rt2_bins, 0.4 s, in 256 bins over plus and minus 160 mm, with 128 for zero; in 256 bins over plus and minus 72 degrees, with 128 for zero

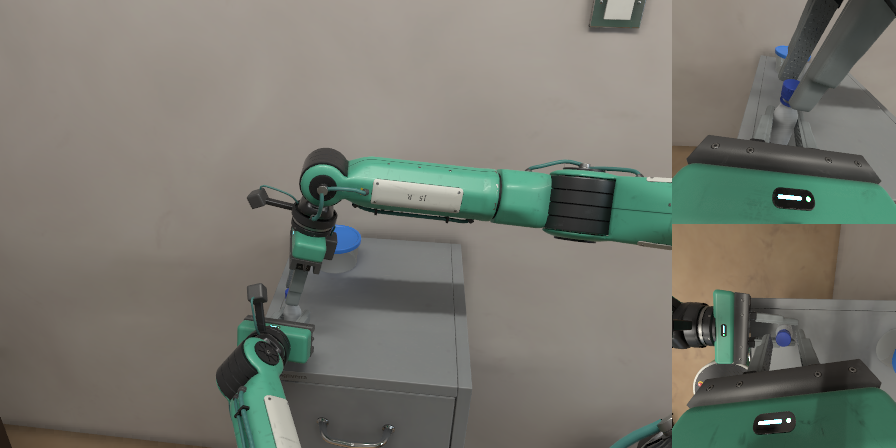R 743 126 100, 15 21 -97, 83 -56 1, 35. L 750 121 41, 61 -75 -26, -77 -63 0, 29. Camera 48 561 673, 70 -53 -48, -60 -80 0

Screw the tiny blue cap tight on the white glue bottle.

0 129 128 128 128 128 198 173 128 128 128 128 128 128 254
